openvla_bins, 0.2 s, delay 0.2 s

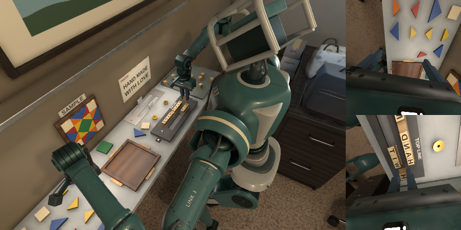R 65 -95 1084, 10 71 70, -83 -33 45, 17. L -251 243 649, 0 68 73, -77 -46 43, 110. Base. Camera 802, -1 -68 -73

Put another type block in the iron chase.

121 141 116 128 127 126 21 128 128 128 128 128 128 255 128 128 128
